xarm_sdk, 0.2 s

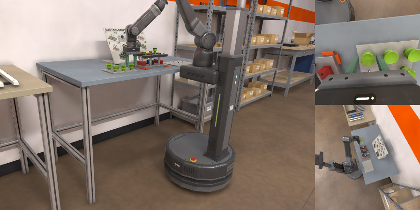R 341 435 891, 0 0 -100, 2 100 0, 52. Base. Camera -880 1415 1153, 66 -68 -33, -70 -71 5
arm.set_servo_cartesian([341.4, 435.2, 890.7, 179.8, 0.1, 179.0])
arm.set_gripper_position(404)
base.move(0.0, 0.0, 0.0)

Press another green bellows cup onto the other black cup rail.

arm.set_servo_cartesian([341.4, 435.2, 891.3, 179.7, 0.1, 179.0])
arm.set_gripper_position(94)
base.move(-0.1, 0.0, 0.0)
